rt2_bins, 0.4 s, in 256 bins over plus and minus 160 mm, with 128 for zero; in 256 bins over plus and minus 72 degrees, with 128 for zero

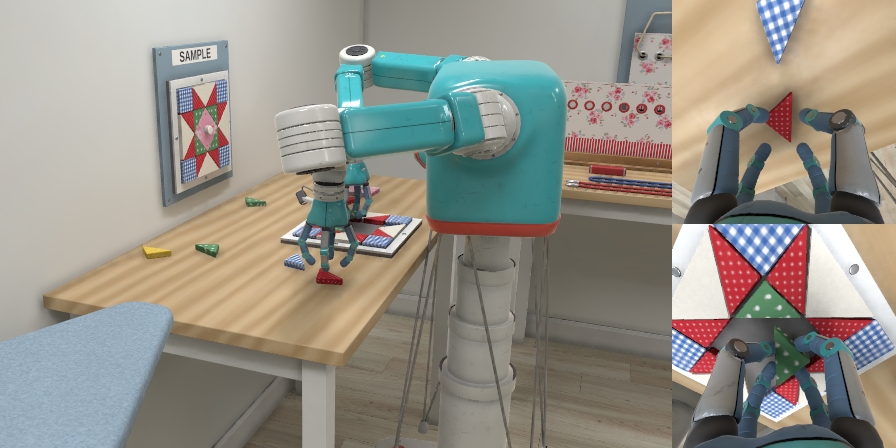R 317 -96 44, -1 -1 -100, -18 -98 1, 28, tips 0 -18 122, 23 0 122, 0 24 122, -18 0 122. L 307 216 43, 1 0 -100, 7 -100 0, 48, tips 0 31 123, 30 0 123, 0 -30 123, -30 0 123. Base. Camera 45 1485 535, 18 -93 -31, -98 -19 1

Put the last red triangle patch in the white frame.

0 127 128 120 128 127 128 228 128 127 129 129 128 128 128 129 128 126 129 130 128 129 116 128 128 128 147 128 131 128 130 128 128 128 126 128 126 128 128 128 128 128
